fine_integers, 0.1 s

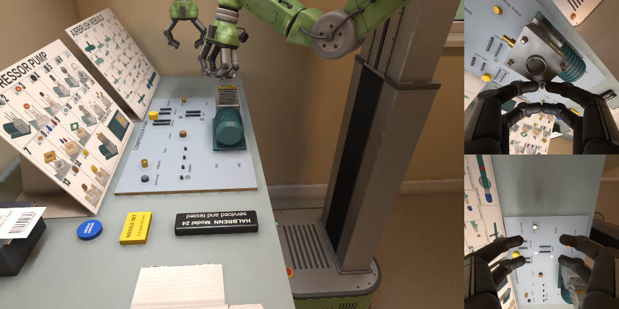R 489 -254 1009, 0 0 -100, -100 -1 0, 52, tips 18 -34 134, 18 34 134, -18 34 134, -18 -34 134. L 395 8 986, 23 18 -96, -62 79 0, 8, tips 18 12 131, 18 -12 131, -18 -6 130, -18 7 130. Base. Camera 390 846 1278, -4 -83 -55, -100 5 0
48925,-25442,100945,22258,-22131,-8,5224,1832,-3406,13429,1842,3419,13438,-1842,3410,13420,-1842,-3448,13417,39494,814,98581,-9362,26993,1331,797,1842,1197,13058,1842,-1200,13091,-1842,-637,12995,-1842,683,12979,0,0,0

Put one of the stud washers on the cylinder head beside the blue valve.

48913,-25443,100954,22258,-22131,-12,5198,1833,-3340,13463,1842,3409,13437,-1842,3434,13424,-1842,-3439,13425,39476,823,98613,-9356,26992,1354,870,1842,1297,13058,1842,-1299,13091,-1842,-737,12995,-1842,783,12979,-7,-7,-1
